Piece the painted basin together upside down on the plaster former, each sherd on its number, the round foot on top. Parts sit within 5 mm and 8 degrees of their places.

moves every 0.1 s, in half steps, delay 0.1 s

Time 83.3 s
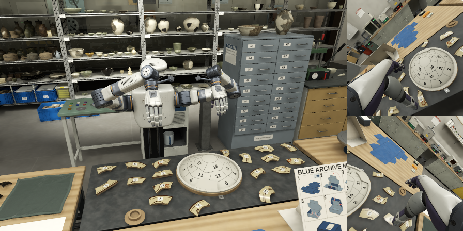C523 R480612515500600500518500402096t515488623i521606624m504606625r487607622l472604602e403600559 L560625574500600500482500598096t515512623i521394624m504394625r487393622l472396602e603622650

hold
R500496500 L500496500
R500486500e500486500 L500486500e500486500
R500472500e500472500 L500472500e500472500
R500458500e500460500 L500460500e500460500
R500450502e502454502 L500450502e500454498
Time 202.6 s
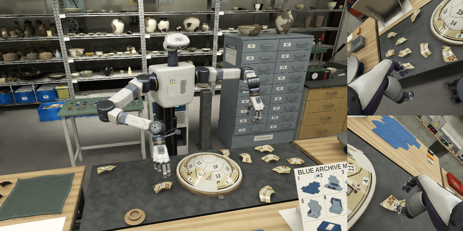C523 R485679501502600503521502402047t515515624i524578625m506578626r490540566l479539560e407619558 L625652608486594531459466585053t515488624i524419625m506419626r490460566l479461559e636603696

R474522500494488498500
R490512500
R498504500
hold
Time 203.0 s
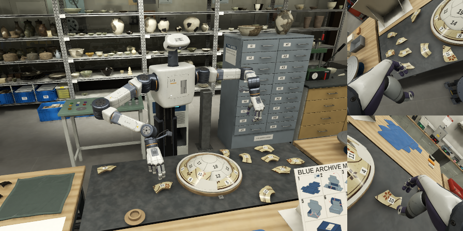C523 R480682501503600499529498404047t515515624i524578625m506578626r490540566l479539560e399617564 L626653608486594531459466585053t515488624i524419625m506419626r490460566l479461559e636603696

hold
R506522498502500498500t500498500i500502500m500502500
R512544498
R512560500502500498500i500502500
R510562500502502498500
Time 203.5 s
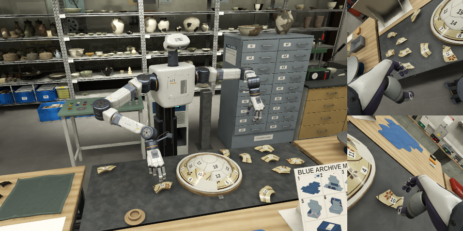C523 R481686501504600500529499404050t515514624i524579625m506580626r490540566l479539560e400619563 L625652608486594531459466585053t515488624i524419625m506419626r490460566l479461559e636603696

R506556500
R504546500500500498500
R502534500
R502522500
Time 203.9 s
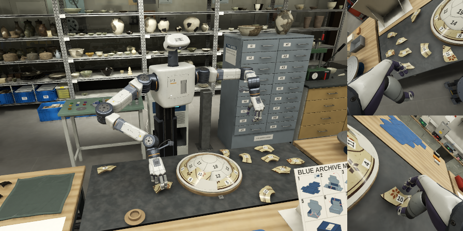C523 R483698501505600501528499404051t515514624i524580625m506580626r490540566l479539560e403624563 L626652608486594531459466585053t515488624i524419625m506419626r490460566l479461559e636603696

R500512500
R500504500
hold
hold
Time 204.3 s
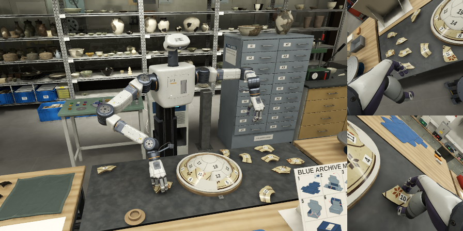C523 R483701501506600501529499404051t515514624i524580625m506580626r490540566l479539560e404626563 L626652608486594531459466585053t515488624i524419625m506419626r490460566l479461559e636603696

Rt500505500i500495500m500495500
hold
Rt500505500i500495500m500495500
Rt500504500i500495500m500495500
Rt500499500i500495500m500495500
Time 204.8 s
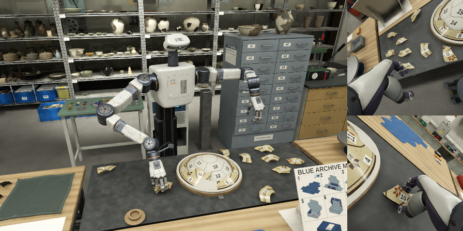C523 R483701501506600501529499404042t515518624i524575625m506575626r490540566l479539560e404626563 L626653608486594531459466585053t515488624i524419625m506419626r490460566l479461559e636603696

Rt500501500i500499500m500499500
Rt500507499i500499500m500499499r500500499l500500499
Rt501512498i499498499m500498498r500500497l500500497
Rt501513498i499496499m500495498l501500497
